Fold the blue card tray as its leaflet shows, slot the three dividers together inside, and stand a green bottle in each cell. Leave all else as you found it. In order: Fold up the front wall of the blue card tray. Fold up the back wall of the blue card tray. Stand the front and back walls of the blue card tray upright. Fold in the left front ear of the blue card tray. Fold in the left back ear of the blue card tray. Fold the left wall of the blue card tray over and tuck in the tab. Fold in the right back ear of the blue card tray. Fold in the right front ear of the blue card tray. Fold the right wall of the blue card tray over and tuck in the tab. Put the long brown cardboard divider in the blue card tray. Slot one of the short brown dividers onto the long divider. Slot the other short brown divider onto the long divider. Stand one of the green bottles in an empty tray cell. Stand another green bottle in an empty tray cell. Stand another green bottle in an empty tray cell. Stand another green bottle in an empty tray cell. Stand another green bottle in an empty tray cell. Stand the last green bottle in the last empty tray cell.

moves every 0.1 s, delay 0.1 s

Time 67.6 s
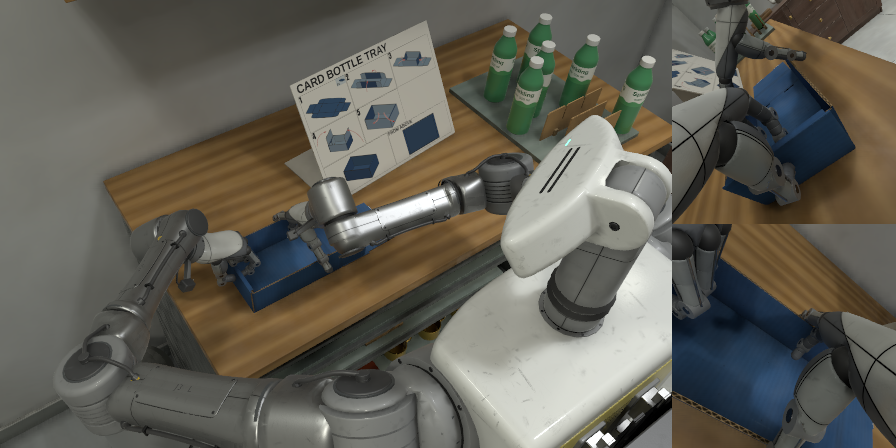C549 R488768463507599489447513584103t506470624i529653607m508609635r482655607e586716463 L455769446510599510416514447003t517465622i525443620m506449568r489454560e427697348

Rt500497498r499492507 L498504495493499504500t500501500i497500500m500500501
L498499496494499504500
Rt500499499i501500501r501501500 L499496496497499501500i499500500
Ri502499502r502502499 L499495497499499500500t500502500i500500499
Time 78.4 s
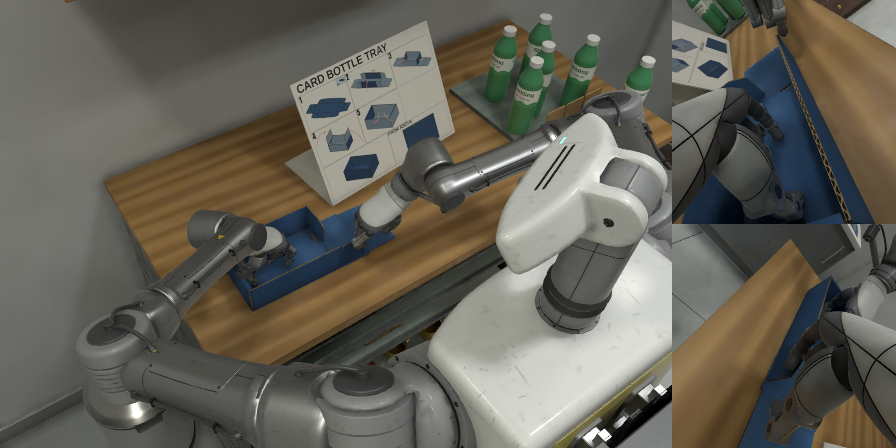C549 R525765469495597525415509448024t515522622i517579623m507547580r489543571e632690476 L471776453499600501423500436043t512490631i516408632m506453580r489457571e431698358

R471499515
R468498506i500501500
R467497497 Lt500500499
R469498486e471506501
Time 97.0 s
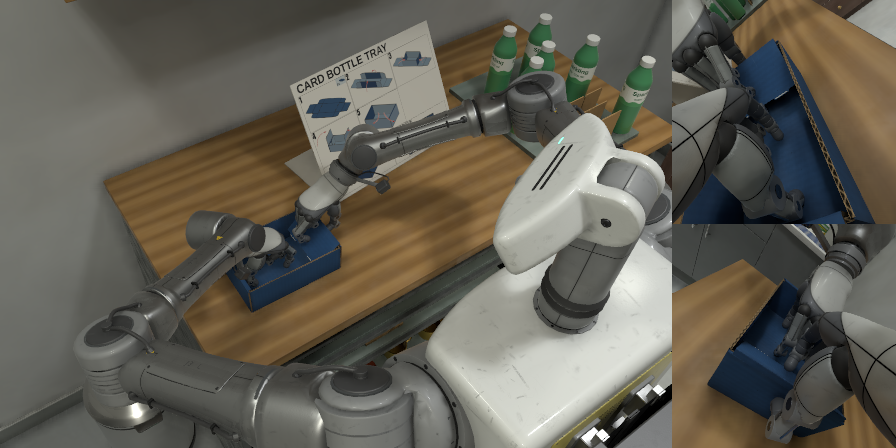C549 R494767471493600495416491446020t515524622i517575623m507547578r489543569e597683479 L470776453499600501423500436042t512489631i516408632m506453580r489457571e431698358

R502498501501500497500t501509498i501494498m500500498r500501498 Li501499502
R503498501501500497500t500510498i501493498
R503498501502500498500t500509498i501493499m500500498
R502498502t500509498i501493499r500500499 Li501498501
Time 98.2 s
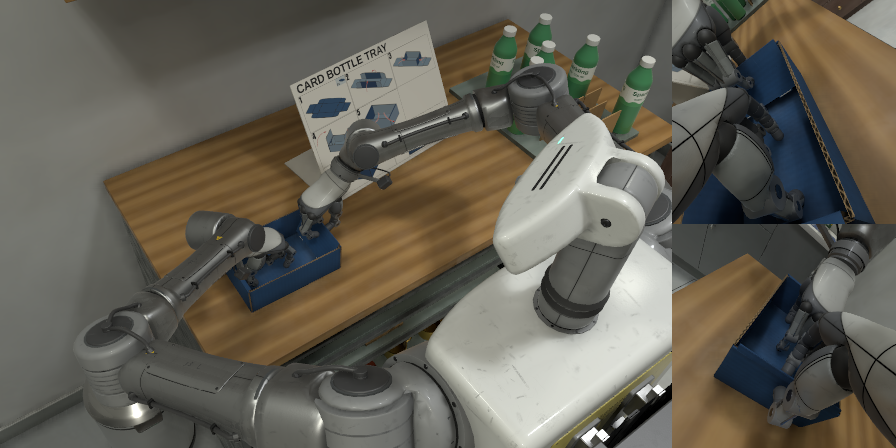C549 R497766473497600498416496446004t517536622i519565623m507548573r489545564e597680480 L470776453499600501423500436042t512489631i516408632m506453580r489457571e431698357

R501503501501500498500t501516494i503485493m500500499r500500499
Rt501517493i503484492m500500499
Rt501517493i503483491m500500499r500500499
Rt501517493i503482491m500500499
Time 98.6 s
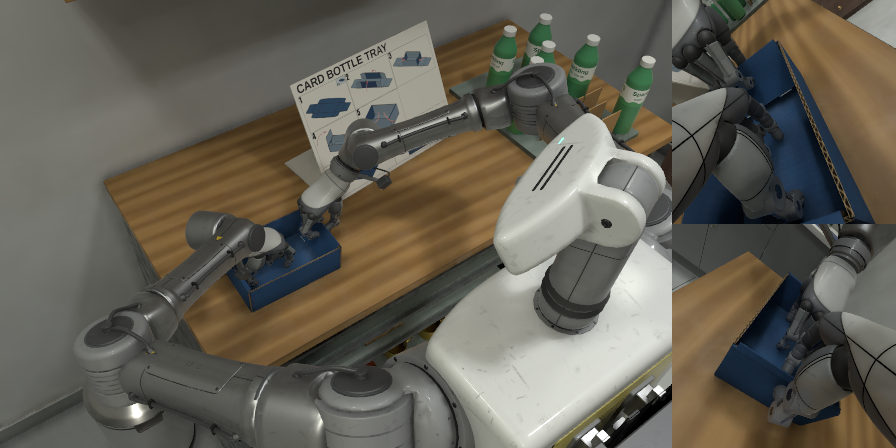C549 R497766473498600499416498446002t518537622i519565623m507548571r489545563e596679480 L470776453499600501423500436042t512489631i516408632m506453580r489457571e431698358

Rt501518493r500500499
Rt501519492i499481490m500501499r500501499
R502504499501499498500t502520491i498480489m500501499r500501499
R502506500501499497500t502521491m500500499
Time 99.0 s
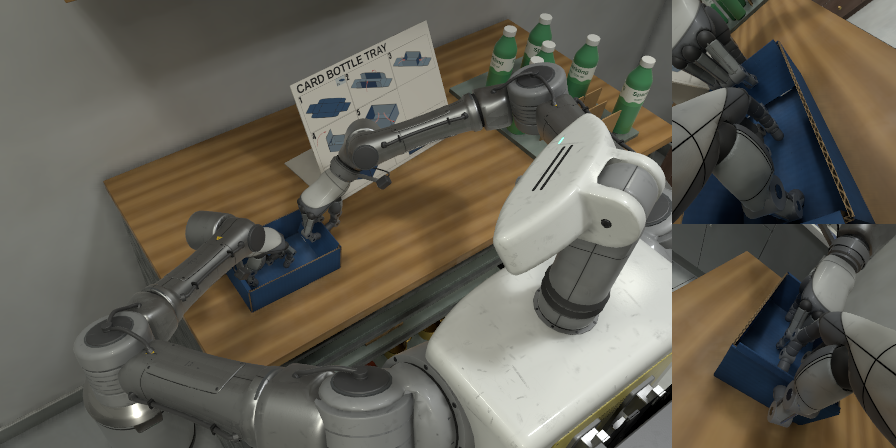C549 R497766473498600499415498447002t518537622i525564623m507548570r489546562e596679480 L470776453499600501423500436042t512489631i516408632m506453580r489457571e431698358

R501508500503499495500t502521491i501480489m500500499r500500499
R500509500504499493500t502522490m500500499
R500510500506500491500t502522491m500500499r500500499e478490498
R500510500506500489500t502522491 Lt500499500
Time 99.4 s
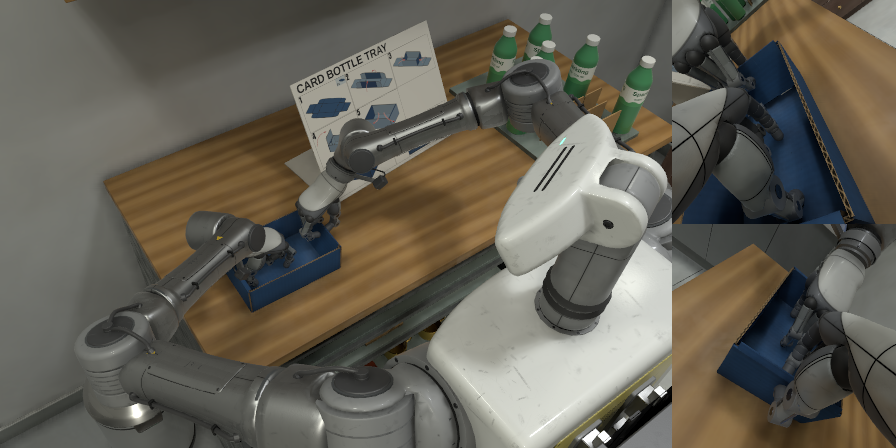C549 R497767473505600503416506446002t518538621i519563622m507548569r489546561e593677480 L470776453499600501423500436042t512489631i516408632m506453580r489457571e431698358

R499510499507500489500t502522492m500500499
R499511499507500489500t502522492i503483492
Rt502522492
Rt502522492i503483492
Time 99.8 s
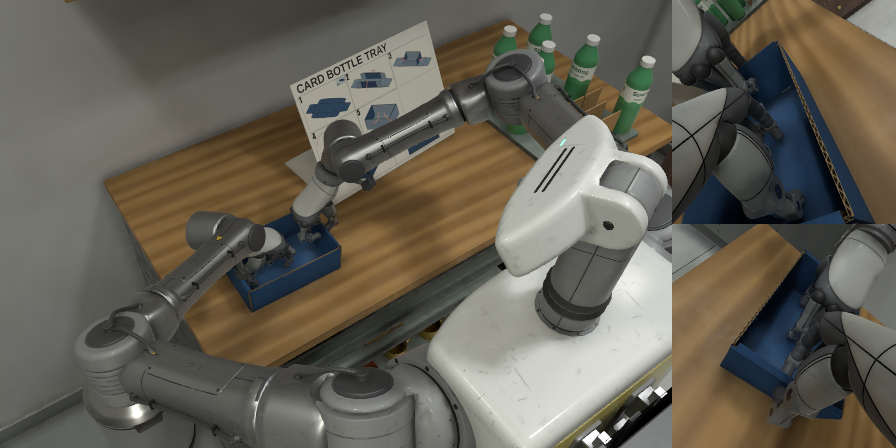C549 R497767473518598513418522447001t518537621i521561620m507548568r489546561e584672478 L470776453499600501423500436042t512489631i516408632m506453580r489457571e431698358

R502507499499500500500t502522492i502483491
R502505500497500503500t502522492
R502505502495500506500t502522492 Li501499501
R503505502494500508500t502522492
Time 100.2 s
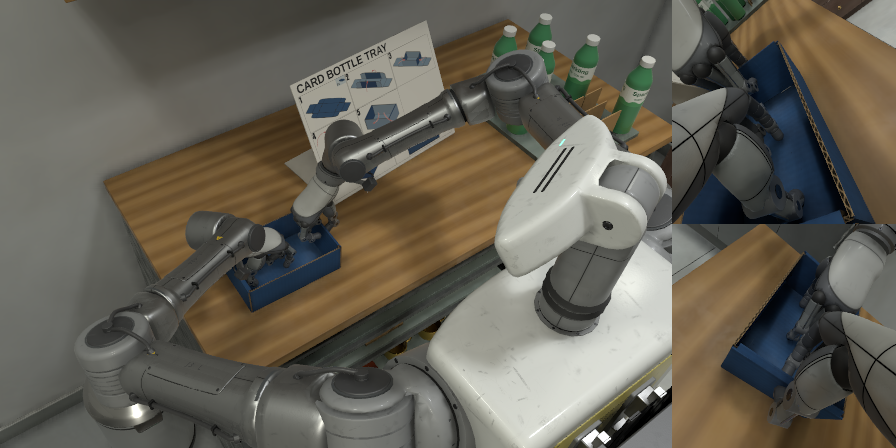C549 R497767473515598510417518447001t518537621i519561621m507548568r489546561e585672479 L470776453499600501423500436042t512489631i516408632m506453580r489457571e431698358

R503505502494500509500t502522492
R503504502494501510500t502521493i504482490
R503504502494501510500t502521492i504482489 Li501500501
R503504502494500509500t501520493
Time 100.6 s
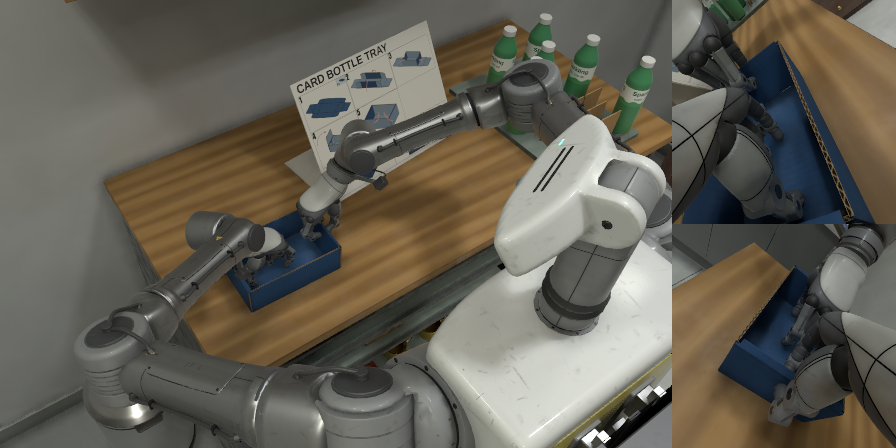C549 R497767473501600501416502446000t518539621i519561622m507548568r489546561e593677480 L470776453499600501423500436042t512489631i516408632m506453580r489457571e431698358

R502504501495500506500t501519492i504481488
Rt501519493
Rt501519493
Rt501519493
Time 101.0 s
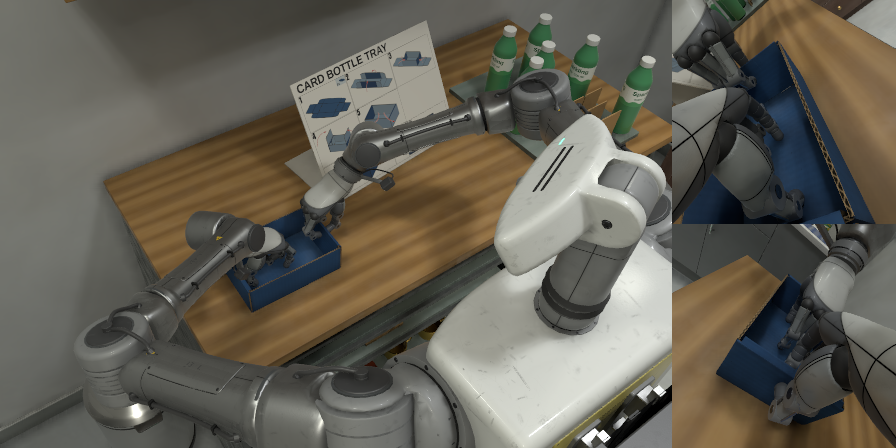C549 R497767473494600496416493446000t518539620i519562622m507548568r489546561e598682480 L470776453499600501423500436042t512489631i516408633m506453580r489457571e431698357

Rt501519493i504480487
R500506500501500499500t501519493
R500508500502500497500t501519493e491497499
R500510500502500495500t501519493 Li502500501
R500511499503499494500t501519493
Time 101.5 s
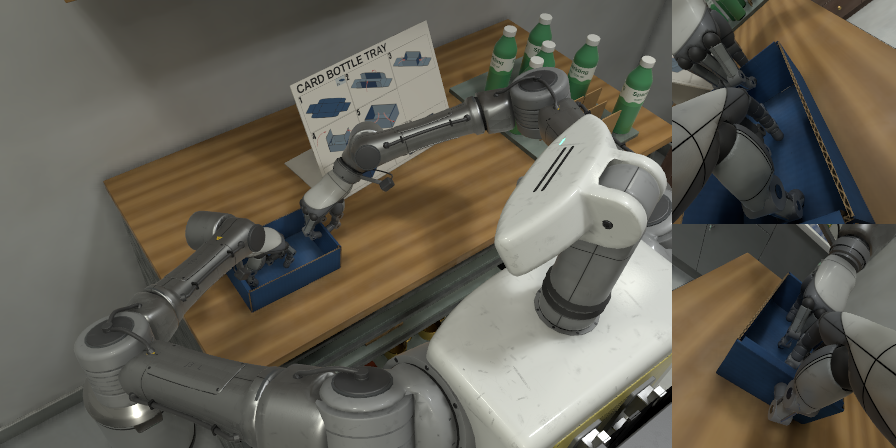C549 R497767473496600498416496446000t518539620i519561622m507548567r489546561e597681480 L470775453499600501423500436042t512489631i516408633m506453580r489457571e431698358

R500511500t502520492i504482490
Rt502520492
R501509500499500500500t502520492
R502508501498500502500t502520492
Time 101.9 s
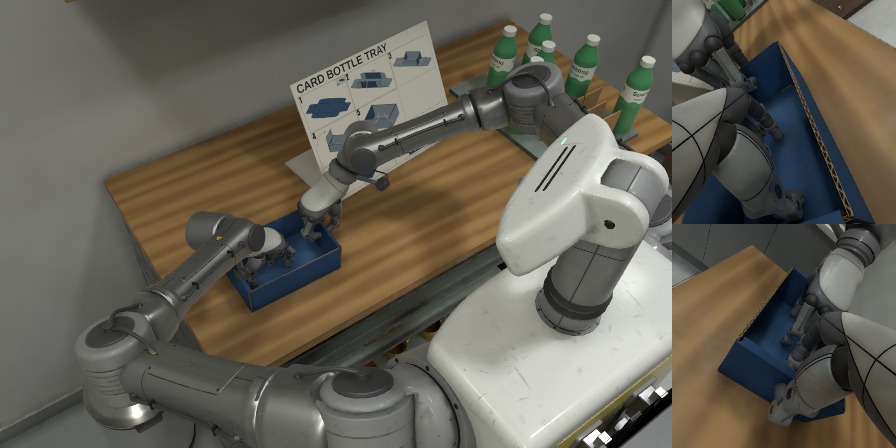C549 R497768473501600501416501446000t518539620i519561621m507548567r489546561e594679479 L470775453499600501423500436042t512489631i516408633m506453580r489457571e431698358

Rt502520492
Rt502520492
Rt502520492 Lt500499500
Rt502520492
R501508500499500500500t502520492
R502510501497500502500t502520492 Li501501500
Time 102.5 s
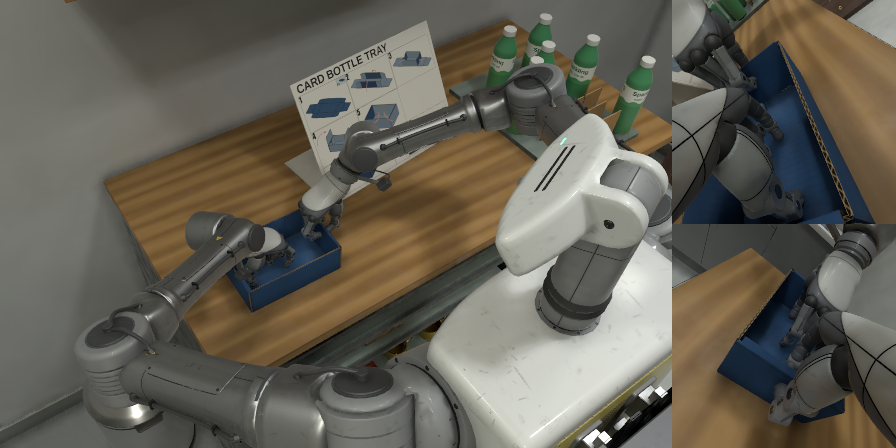C549 R497768473499600500416499446000t518539621i519561621m507549567r489546561e595680480 L470775453499600501423500436042t512489631i516408633m506453580r489457571e431698358

R502512501496500504500t502520492
R503514501496500506500t502520492 Lt500499500
R503515502495500506500t502520492 Lt500499500
R503516502t502521492
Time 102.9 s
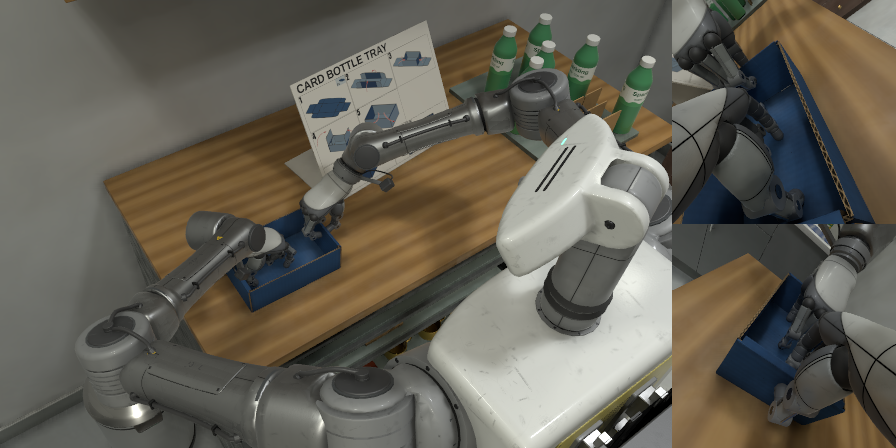C549 R497768473493600497416493446001t518538620i519560621m507550567r489546561e598683479 L470776453499600501423500436042t512489631i516408632m506453580r489457571e431698358

Rt502521492
Rt502521492 Lt500499500
R503514502t502521492
Rt502521493 Li501503501
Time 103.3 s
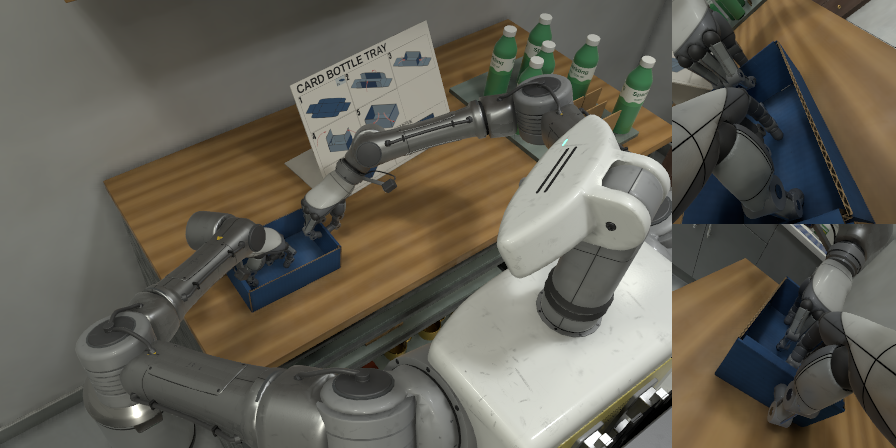C549 R497768473491599495417489446001t518538620i519560621m507551567r489546561e599684479 L470776452499600501423500436042t512488631i516407632m506453580r489457571e431698358

Rt502521493
Rt502521492 Lt500499500
Rt502521492 Li502503501
Rt502521492
R503516501t502521492
R503519501499500499500t502521492 Li502504501
R503521501500500497500t502521493
R502522501501500495500t502521493
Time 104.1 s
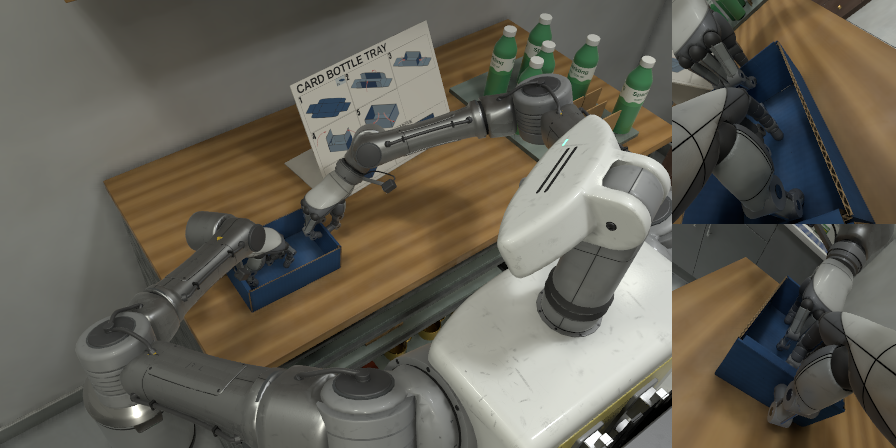C549 R497768473491600496416491446001t518537620i520559621m507550566r489546561e599684479 L470776452499600502423500436042t512489631i516408632m506453580r489457571e431698358

R502522501502500494500t502521493e488502498
R503522501502500494500t502522492e488501498
R503522501501500495500t502522492i503486492e490504498 Li502504501
R504521501499500496500t502522492
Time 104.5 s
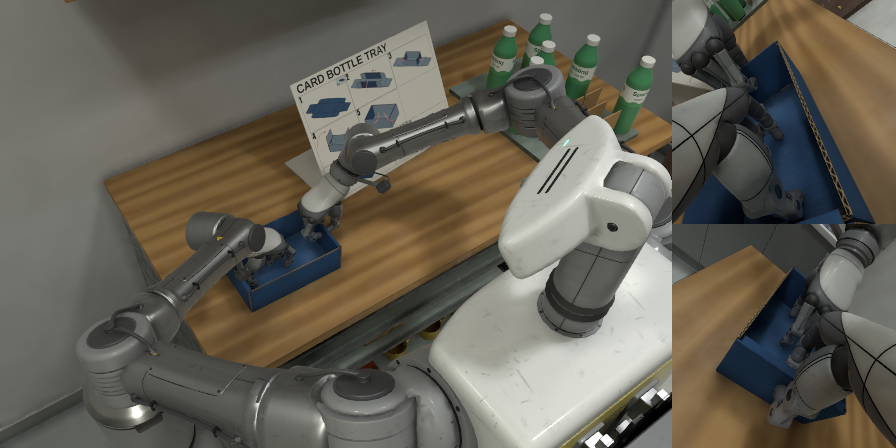C549 R497768473499600502416500446000t518537620i520558620m507549564r489546561e594680479 L470775452499600502423500436042t512489631i516408633m506453580r489457571e431698358

Rt502522492 Lt500498500
Rt502522492
R504520501498500499500t502522492
Rt502522492 Li502505500
Rt502522492
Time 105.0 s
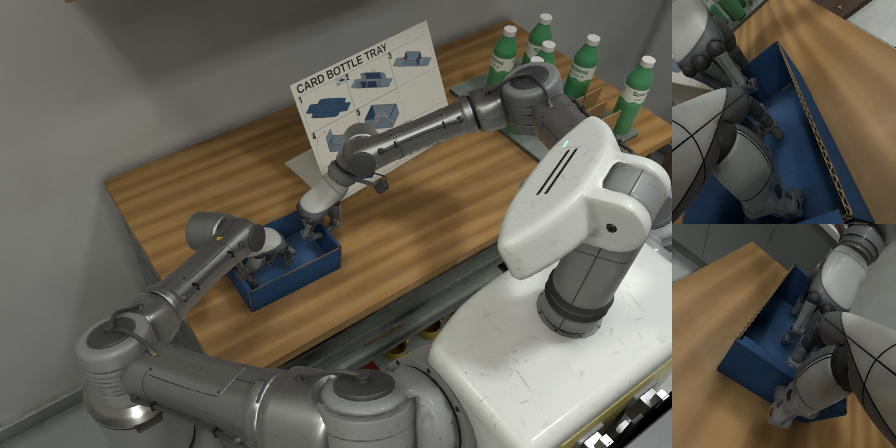C549 R497769473500600503416502446000t518537620i520557619m507549564r489546561e593679479 L470775452499600502423500436042t512489631i516408633m506453580r489457571e431698358

Rt502522492
R505519502494500504500t502522492
R506518502491500509500t502522492
R507518503489500512500t502523492
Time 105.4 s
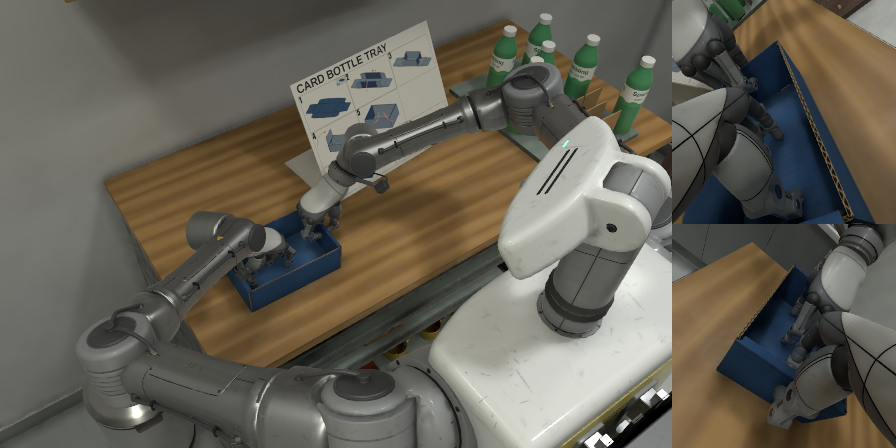C549 R497769473498600501416499446001t517536621i520557620m507549564r489546561e594680479 L470775452499600501423500436042t512488631i516408632m506453580r489457571e431698358

R508519504489500512500t502523491
R507521504492500509500t502524491
R507523503494500504500t502524491 Li502506501
R506524503496500500500t502524491
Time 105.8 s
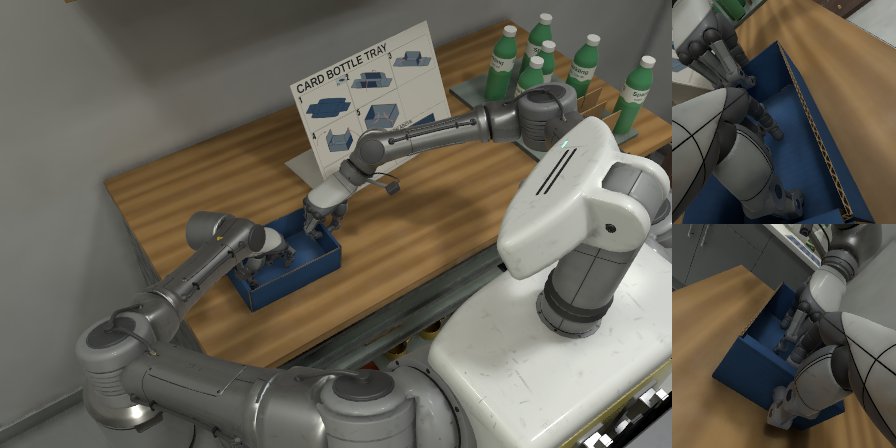C549 R497768473483598492418481446002t517536621i520557621m507551568r489546561e602689478 L470776452499600501423500436042t513488631i516407632m506453580r489457571e431698358

R505525503498500498500t502524490i503486490 Li502507501
R505525502499501496500t502524490
R505525502499501495500t502523491
R505524502498500496500t502523492 Li502507500
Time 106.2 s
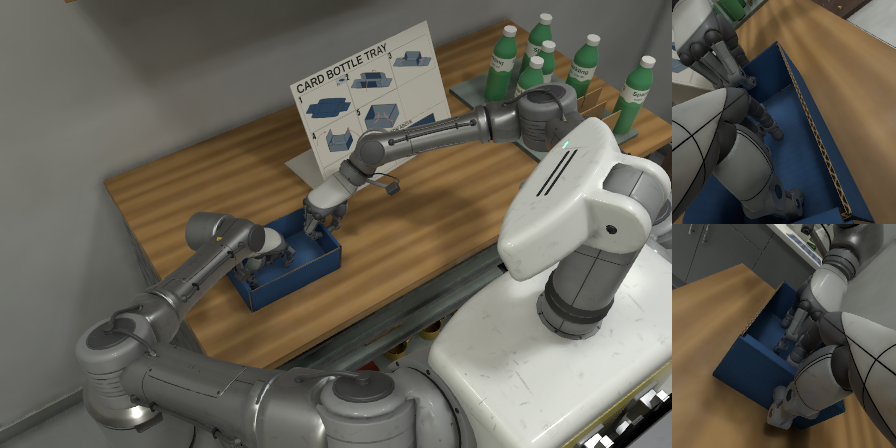C549 R497768473484598493418483446002t517536621i520558621m507551568r489546561e601688479 L470775452499600502423500436041t513488631i516407633m506453580r489457571e431698358

Rt502523492
Rt502523492 Li502507500
Rt502523492 Li502507500
Rt502523492 L502512498
R505518502497500499500t502523492e497509498 L502501497
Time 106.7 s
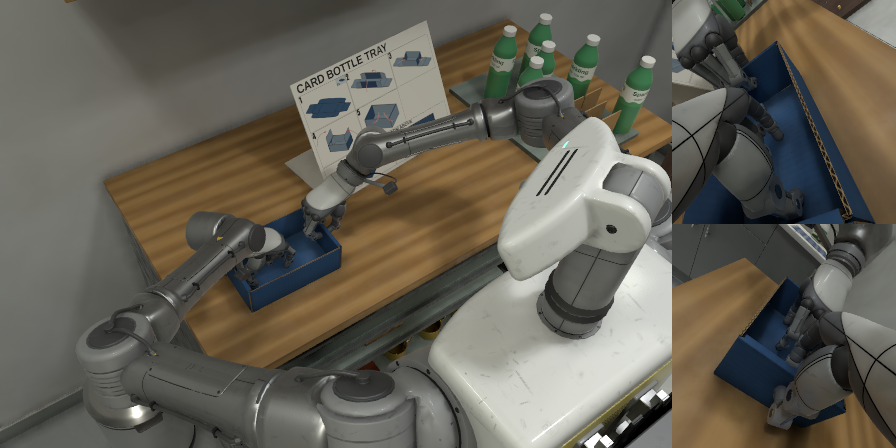C549 R497768473488599496417487446002t517536620i520557621m507551567r489546561e600686479 L470775452499600502423500436041t512488631i516408633m506453580r489457571e431698358

R504512502497500498500t502523492e497503499 L502485497i502507500
R503507501497500498500t502523492e498503499 L500465500500499500500t500499500i501504500
R502502500498500498500t502523492e497502499 L500451500i499496500
R501500498t502522491e497502499 L501452498501500501500t500502500i498494500
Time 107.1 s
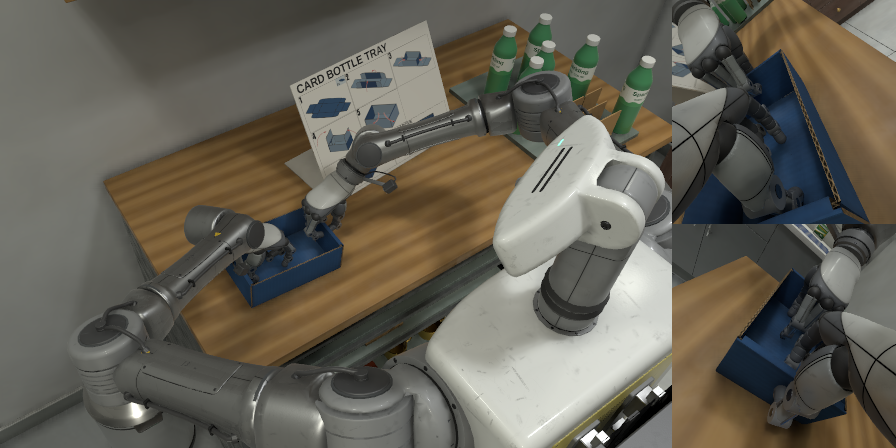C549 R497769474490599496417489446001t517537621i521557620m507550566r489546561e599683479 L471772452499600500423500436037t513487631i518415633m506453580r489457571e429694357

R500499497t502522491e499506498 L501460497501500500500t499503500
Rt502521491e499506498 L501473497500495498500
R502500498t502521490 L501485497499489495500
R510500502t502521490 L501495497499485493500
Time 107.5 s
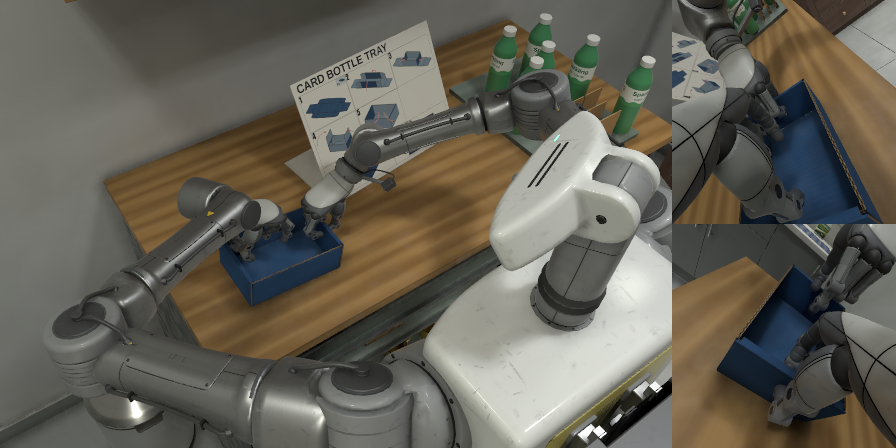C549 R497768474492600495417490446000t518538622i520558621m507549567r489546561e599683480 L470753452498600502424500435041t512489631i516409633m506453580r489457571e425685354

R521500507t502521490 L500498497499483493500
R532500512t502521490 L501498497499482493500
R540500516t502521490e530500501 L502497497499482492500
R546501519t502521490e533500500 L501497496499482492500
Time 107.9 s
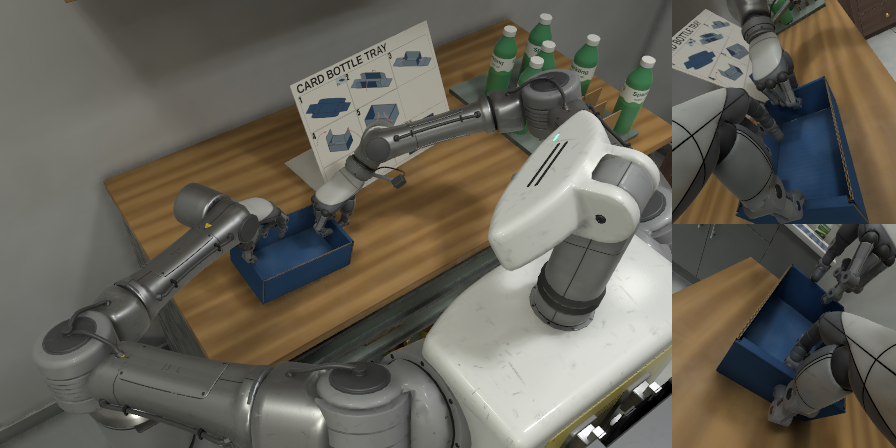C549 R504768477492599495417490446000t518538622i520558621m507549567r489546561e606683480 L471750451509600501443506418042t512490631i516409632m506453580r489457571e424686348

R548500523t502521490e534501498 L501498496499482493500
R545500524t502521490e532502496 L500498497500482493500
R542500524t502521490e526502496 L500498496500482493500
R540501524t502521490e522502496 L500499495499482492500
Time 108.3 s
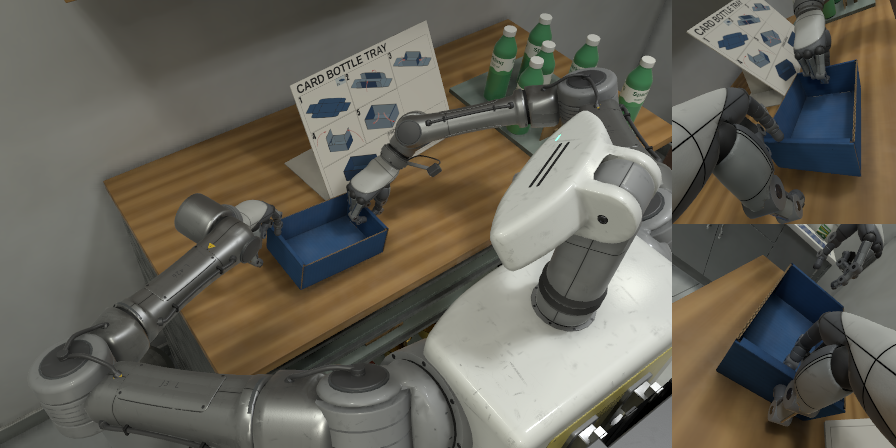C549 R523768486491599495417490446000t518538622i520558621m507549567r489546561e621681480 L471749450519598503467509406042t512490631i516409632m506453580r489457571e423691342

R539500525t502521490e519502496 L500498496499483492500
R540500527t502521490e516503496 L501498496499482493500
R542500529t502521491e516503495 L501498496499482493500
R542500529t502521490e512503496 L501498496500482493500
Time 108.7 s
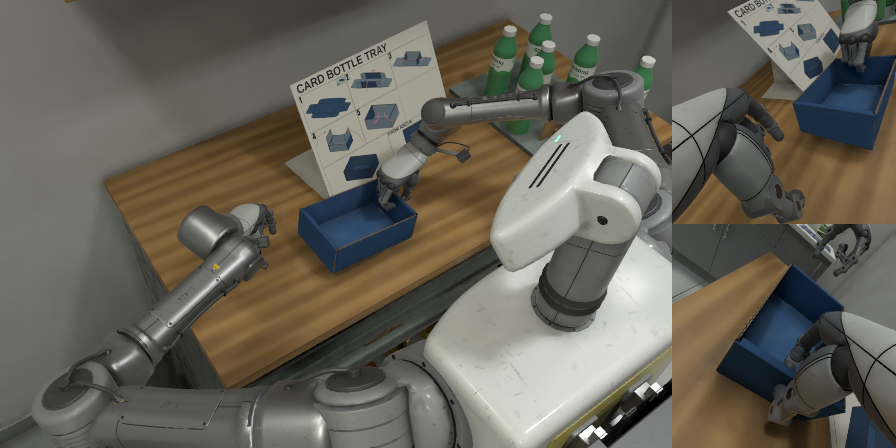C549 R540768497491599494417490446000t518538622i521558621m507549567r489546561e632681478 L471748449528596508494510401042t512490631i516409632m506453580r489457571e424699336

R542500529t502521490e509503497 L501498496500482492500
R541500529t502521490e505503498 L501498496499482492500
R542500530t502521490e503504498 L501498495499482493500
R542500530t502521490e500505499 L501498495499482493500
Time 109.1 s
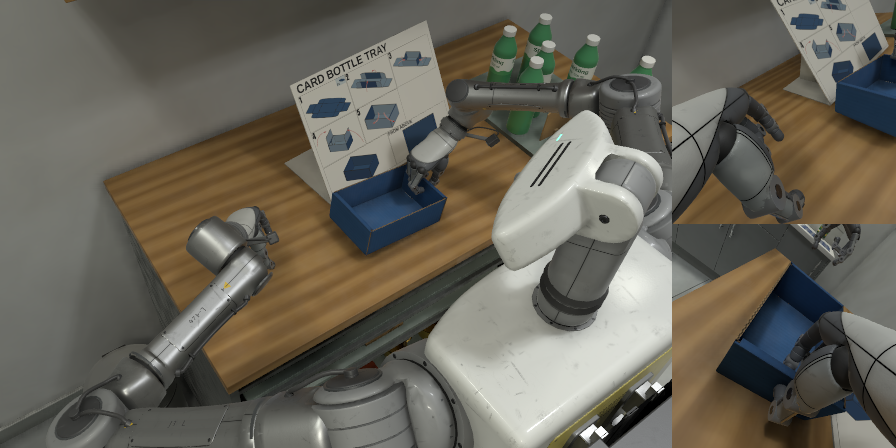C549 R558768510491599494417489446000t518538622i521558621m507549567r489546561e638682476 L472747448536592515521508403042t512490631i516409632m506453580r489457571e428708331

R542500529t502521491e496506500 L501498496499482493500
R539500527t502521491e492506501 L500498496499483493500
R535500524t502521490 L501498495499484493500
R528499520t502521490 L501498496499489495500
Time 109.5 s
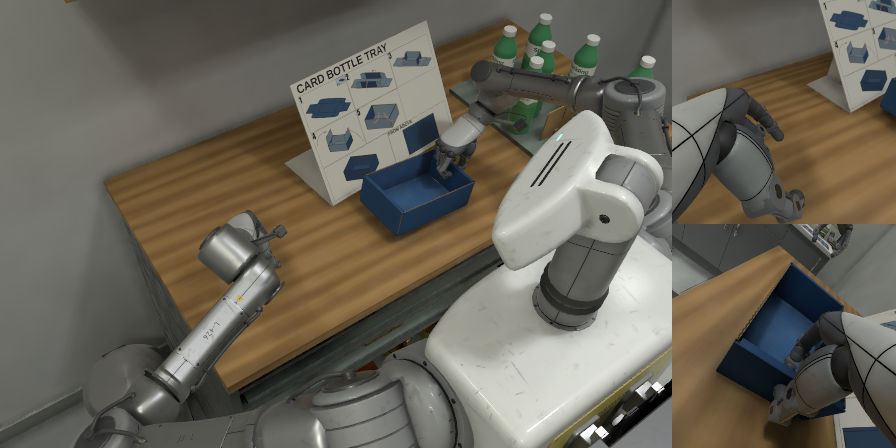C549 R575768523491599494417489446000t518538622i520559621m507549567r489546561e638683475 L472746447540588524546503411042t512490631i516409632m506453580r489457571e432716329

R522499515t502521491i503484490 L501499498500495498500
R512500508t502521491
Rt502521491
Rt502521490
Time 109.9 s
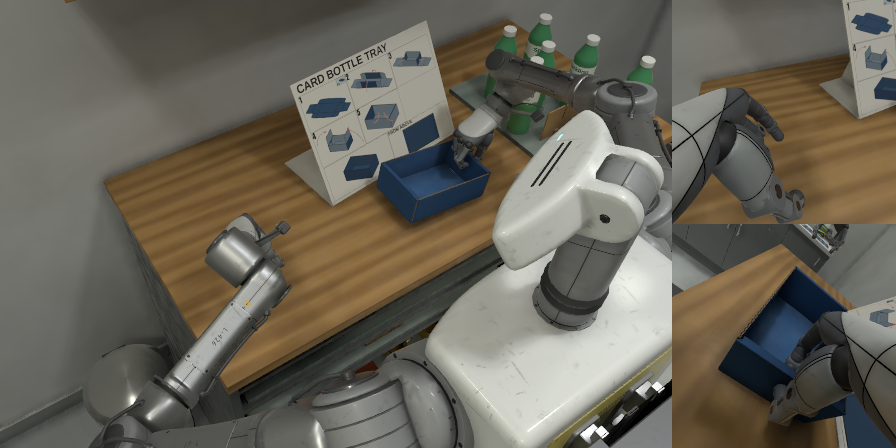C549 R584768530491599494417489446000t518538622i520559621m507549567r489546561e635685476 L473745446542587528555500416042t512490631i516409632m506453580r489457571e434720328

Rt502521490
Rt501521490
Rt501521490
Rt501521490
Rt501521490 L499499498
Rt501521490
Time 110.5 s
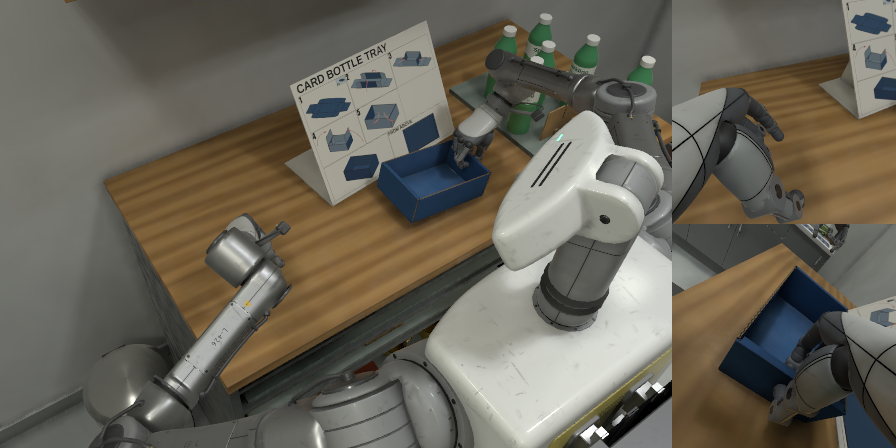C549 R584768530491599494417490446000t518538622i520559621m507549567r489546561e635685476 L473745446542587528555500416042t512490631i516409632m506453580r489457571e434720328

Rt501521490
Rt501521490
Rt501521490
R500500498501501498500t500512496i502491495
R499500498504501494500t500501500i500499500
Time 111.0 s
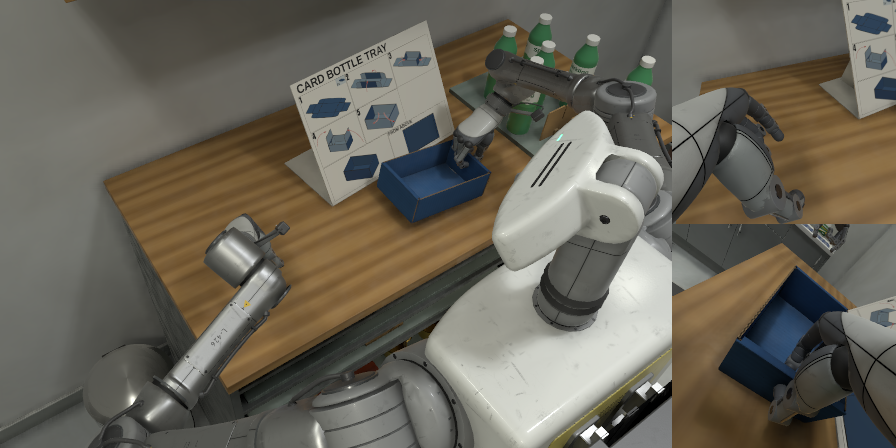C549 R584768530492599494417490446000t518538622i520559621m507549567r489546561e635685476 L472745446542587528555500416042t512490631i516409632m506453580r489457571e434720328

R499500498505501492500t500499500i500501500
R498500498504501494500
R499499498502500496500t500499500i500501500
R500497498501500499500t500499500
